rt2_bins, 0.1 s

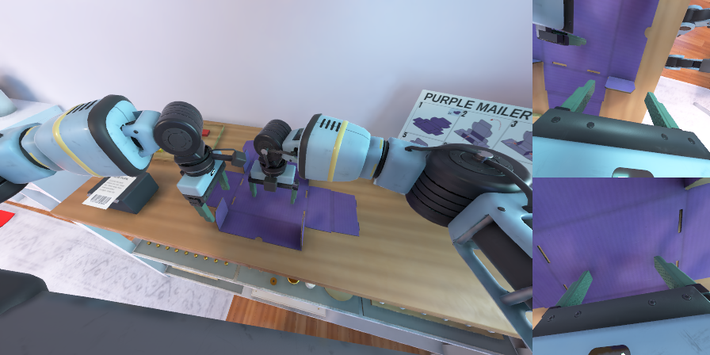R 529 32 26, 0 -3 -100, -10 -99 3, 110. L 444 167 97, -1 -10 -99, -99 10 0, 88. Base. Head 8 48. Camera 204 10 473, 66 9 -74, 13 -99 0

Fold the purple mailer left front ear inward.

0 128 127 122 128 128 128 0 129 128 118 128 128 128 50 128 128 128 128 128
